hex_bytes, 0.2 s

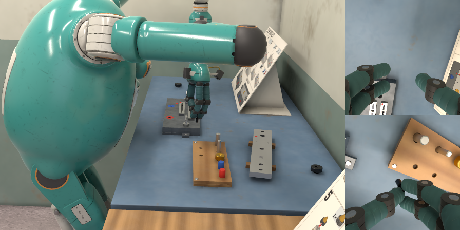R 75 424 1188, -4 98 -22, 46 -17 -87, 0, tips 0 -6 145, 12 7 147, -12 3 146. L 113 332 1697, 1 100 1, 100 -1 7, 30, tips 0 24 145, 12 -22 147, -12 -22 147. Base. Camera 533, 1 34 94, 100 -2 0

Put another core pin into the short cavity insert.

92C5517657E69153EBFFF800800800800800800800800800800800800800800800C31800800800800800800800800800800800800
